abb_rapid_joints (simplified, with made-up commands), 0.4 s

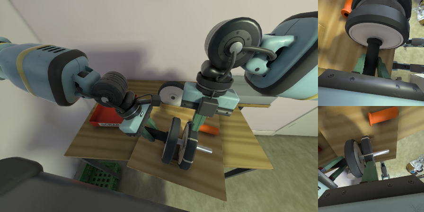R joints 133 24 -82 108 -68 98 -88, 412 -57 890, -20 1 -98, -8 -100 0, 0. L joints 149 42 -118 128 -74 43 -19, 404 73 807, -4 -48 -88, -100 9 0, 31. Torso joints 264. Base. Head 12 49. Camera 233 16 1161, 65 13 -75, 20 -98 0
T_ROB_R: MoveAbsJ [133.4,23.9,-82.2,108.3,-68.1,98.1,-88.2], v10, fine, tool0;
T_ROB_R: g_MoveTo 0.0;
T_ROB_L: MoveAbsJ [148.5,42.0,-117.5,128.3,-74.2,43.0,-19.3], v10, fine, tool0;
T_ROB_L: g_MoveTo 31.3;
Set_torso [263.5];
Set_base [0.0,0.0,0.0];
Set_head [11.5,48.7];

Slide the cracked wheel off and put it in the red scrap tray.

T_ROB_R: MoveAbsJ [133.9,22.3,-81.8,106.6,-67.7,98.5,-88.0], v30, fine, tool0;
T_ROB_R: g_MoveTo 40.0;
T_ROB_L: MoveAbsJ [145.5,46.0,-117.6,128.8,-74.3,40.2,-22.9], v40, fine, tool0;
T_ROB_L: g_MoveTo 0.0;
Set_base [0.0,0.1,0.0];
Set_head [11.4,48.7];
